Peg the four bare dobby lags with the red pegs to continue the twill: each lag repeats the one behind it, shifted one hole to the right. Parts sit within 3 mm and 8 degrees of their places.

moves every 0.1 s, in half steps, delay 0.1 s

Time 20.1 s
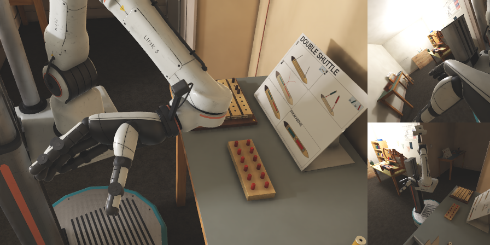C541 R453623344455535418412496547136t521485675i530648677m506649678r482650673l460647646e443552437

hold
R499498503i499500500m500498500
Ri497500500m500473498r500485502l500497502
Ri494500500m501437479r501441491l502469509
R500500500i493500499m502422446r502416458l509424494
Rm503444439r503429424l511413455
Rm502476456r501467433l506445432
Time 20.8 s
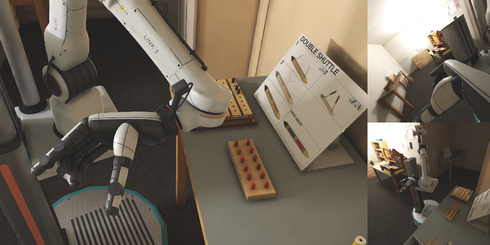C541 R453623344455535418412496547100t521484675i523644678m508567629r484563631l468570639e443552437

Rm501495483r501494465l502484451
Rm500498491l499502478
Ri499501500m500500493r501500497l501501494
R499496503t500506501i499496500r501500498l501501495
R499492503t500511501i500490500
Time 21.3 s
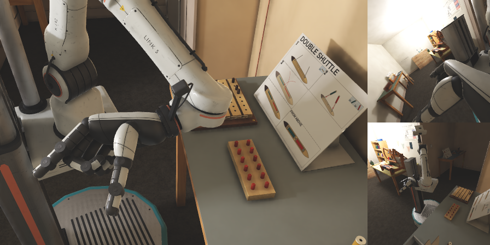C541 R453622344455536418412496547095t521486676i521642678m509562606r486557594l470555586e443552437

Rt500513501i500488500
R500496500t500513500i500489500
Rt500512500i500488500
Rt500513500i500488500
Rt500513500i500489500
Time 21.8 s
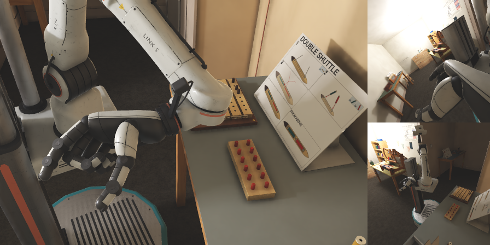C541 R453622344455536418412496547064t522506677i521622678m509562605r486557594l470556584e442552437

Rt500512500i500488495
Rt500510499i500488489
R500498504t500509494i501488482
Rt500510486i502489483
Rt500509484i502490490
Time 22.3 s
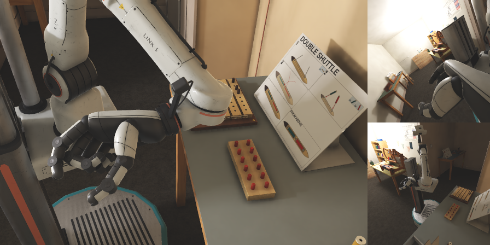C541 R453621345455535418412496547036t522525671i523602660m509562605r486557594l470556584e442552438

Rt500503491i502490496
Rt501505491i501494500
Rt502510494i501495500
Rt502511495i500495500
R500488500t501509498e500488500
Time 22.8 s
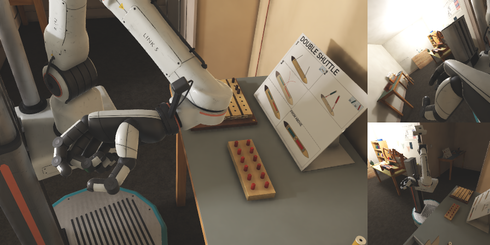C541 R453622344455535418412496547018t524537655i525591657m509562605r486557594l470556584e442552438

R500470500e500472500
R499456503e498460501
R499450503i500499500e497456503
R501450502e497456503
R500454500t500501500e498458501
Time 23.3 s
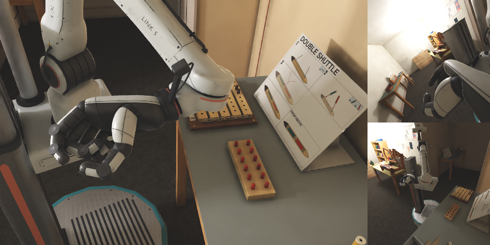C541 R453610345455536418412496547012t524542655i525589657m509561605r486557594l470556584e441542438

R498462501t501500500i500498499e502460499
R499478503t501504499i501494498m500500498r500501498l500500498e507466495
R501492502t500501500i500498499m500500501r499500500l501500500
Rt500505499i500496499m500500499r500500498l500500499
Rt500500501i500502501m500501502r500500501l500500501
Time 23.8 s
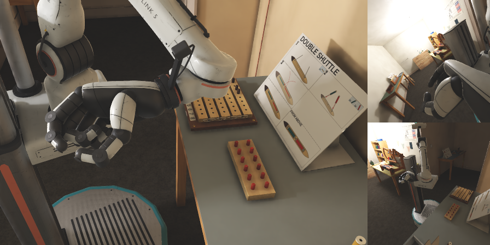C541 R453605344455536418412496547006t524546654i525586656m509561604r486557592l470556584e442536437

Rl500500501
hold
R504498499501496502500
R512496493503488503500
R523494487505480507500
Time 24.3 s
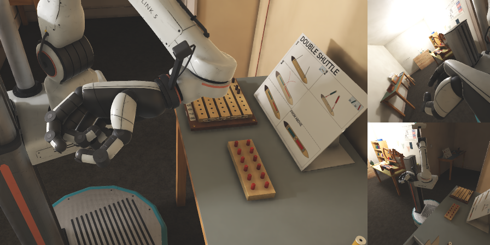C541 R454605343458536417410495543009t524545655i525588657m509562605r486557594l469555585e442536438

R532492484505474509500
R539490479508468510500
R541490478509466512500
R542490480509466512500
R544492482509466512500
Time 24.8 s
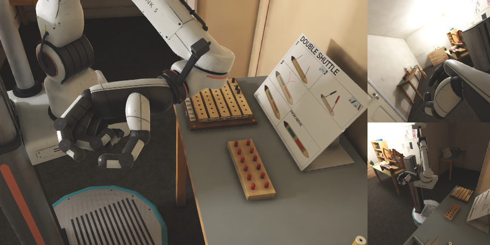C541 R466603337478539410403483516009t524545655i525588657m509562605r486557594l469555585e439535441

R544490482509464512500
R543492484507464512500
R544492486507464512500
R547494489509464512500
R549494493507466512500
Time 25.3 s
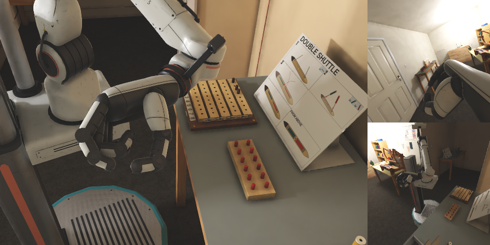C541 R480602333503544410406471483009t524545655i525588657m509562605r486557594l469555585e434533445

R547496495507466514500
R551496498507464514500
R551498505506466515500
R553500510506466515500
R552502513506466515500
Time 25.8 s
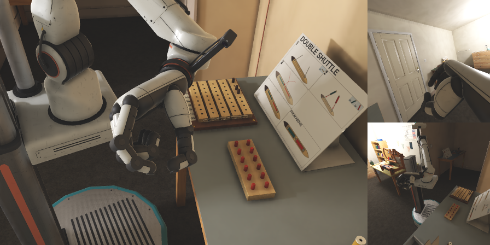C541 R495602333523551417421460453009t524545655i525588657m509562605r486557594l469555585e429532449

R551504517506466517500
R550504520506466517500
R549506524504464516500
R546508528504466516500
R546512532504466518500
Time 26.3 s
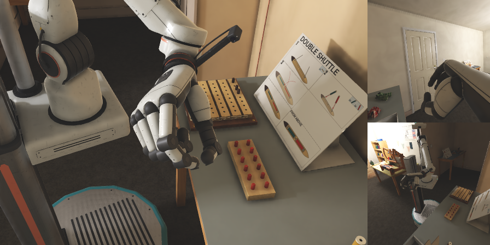C541 R509604339538559429447451431009t524545655i525588657m509562605r486557594l469555585e423532453

R545510537504466518500
R542512540504466518500
R541514542502466516500
R539516543502466516500
R538518546502466518500
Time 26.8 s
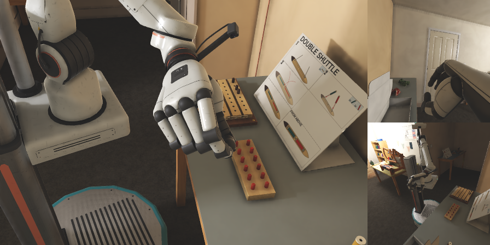C541 R522609351547568444479446418009t524545655i525588657m509562605r486557594l469555585e417532456

R533518550502466518500
R530520553502466518500
R526520554501466519500
R524522555500466517500
R521524558500466517500
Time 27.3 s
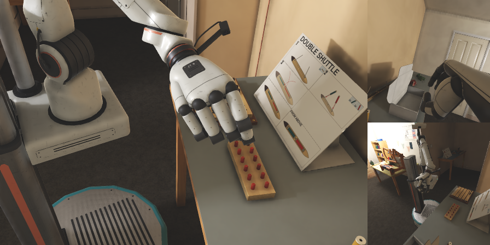C541 R530615365548577458515446417009t524545655i525588657m509562605r486557594l469555585e411533459

R518526560501466519500
R517526564501468519500
R519528570499470522500
R521532575498470522500
R525536580496470525500
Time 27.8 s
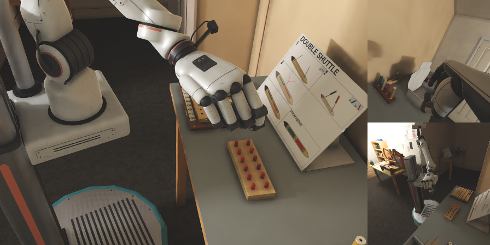C541 R535624384542585470548451427009t524545655i525588657m509562605r486557594l469555585e406534460

R527540586494472525500
R532542593494474525500
R532544593493478528500
R533546595491478529500
R534548598491480529500
